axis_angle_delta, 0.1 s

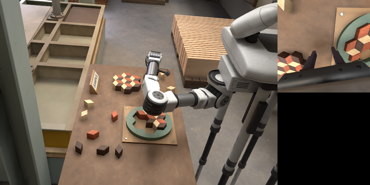R 550 -197 92, 1 1 -100, -25 97 0, 50. Base. Camera 683 1073 1020, -4 -80 -59, -100 -1 9

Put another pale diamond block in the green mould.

position: -1.8 -5.4 0.0; rotation: -0.10 0.05 0.99 6.0
base: 0.0 0.0 0.0
